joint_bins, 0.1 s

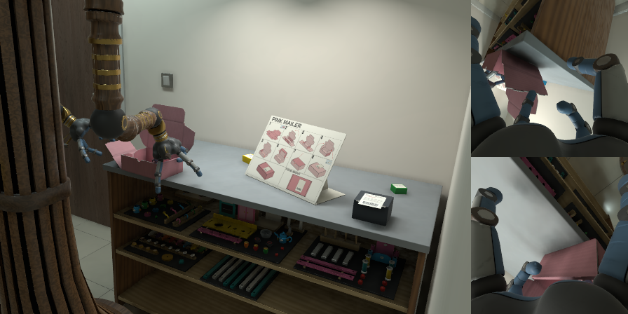R joints -15 -7 -7 93 -21 -72 -62, 544 -142 846, 35 -21 -91, 7 98 -20, 195, tips 0 -117 175, 140 0 160, -2 143 159, -34 0 124. L joints 8 1 30 79 51 -88 -124, 561 324 888, 43 -66 -62, 3 69 -72, 102, tips 0 60 179, 141 0 160, 0 -62 188, -33 0 132. Torso joints 642. Base. Camera -819 -1173 1447, 84 46 -29, 49 -87 4

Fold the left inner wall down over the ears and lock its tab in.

128 128 128 128 128 128 128 255 128 128 128 128 128 128 128 128 128 128 128 128 128 129 128 126 129 127 126 122 128 128 128 128 128 128 128 130 128 128 128 128 128 128 128 128
